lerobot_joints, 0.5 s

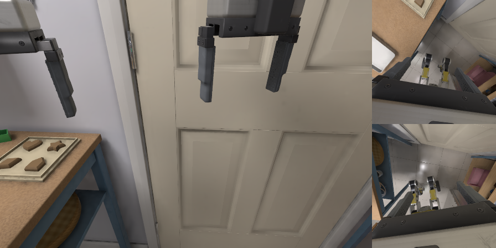R joints 152 44 -118 103 -46 100 -128, 348 -203 232, 0 0 -100, 0 -100 0, 110. L joints 136 28 -104 92 -50 98 -118, 390 102 221, 0 0 -100, 0 -100 0, 110. Torso joints 231. Base. Head -20 31. Camera 124 -31 328, 81 -29 -51, -34 -94 0
{"right_j1.pos": 151.6, "right_j2.pos": 44.1, "right_j3.pos": -117.7, "right_j4.pos": 103.5, "right_j5.pos": -45.7, "right_j6.pos": 99.5, "right_j7.pos": -127.7, "right_grip.pos": 100, "left_j1.pos": 136.0, "left_j2.pos": 28.0, "left_j3.pos": -104.1, "left_j4.pos": 91.9, "left_j5.pos": -49.8, "left_j6.pos": 97.9, "left_j7.pos": -118.4, "left_grip.pos": 100, "t1.pos": 231.1, "forward.pos": 0.0, "left.pos": 0.0, "turn_left.pos": 0.0, "pan.pos": -19.8, "tilt.pos": 30.9}

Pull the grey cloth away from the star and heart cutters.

{"right_j1.pos": 151.5, "right_j2.pos": 44.0, "right_j3.pos": -117.6, "right_j4.pos": 103.4, "right_j5.pos": -45.7, "right_j6.pos": 99.5, "right_j7.pos": -127.7, "right_grip.pos": 100, "left_j1.pos": 136.1, "left_j2.pos": 28.3, "left_j3.pos": -104.1, "left_j4.pos": 92.2, "left_j5.pos": -49.8, "left_j6.pos": 97.9, "left_j7.pos": -118.2, "left_grip.pos": 100, "t1.pos": 231.1, "forward.pos": 2.1, "left.pos": 0.3, "turn_left.pos": 12.3, "pan.pos": -19.8, "tilt.pos": 30.9}
